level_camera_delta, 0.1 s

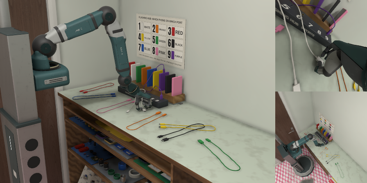R 30 728 1834, 3 100 1, 93 -3 37, 10, tips 17 29 106, 18 65 107, 6 43 74. Base. Camera 732, 0 32 95, 100 1 0

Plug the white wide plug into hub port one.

R500507501500500500501t500500500i500499501m500500499 B500500500
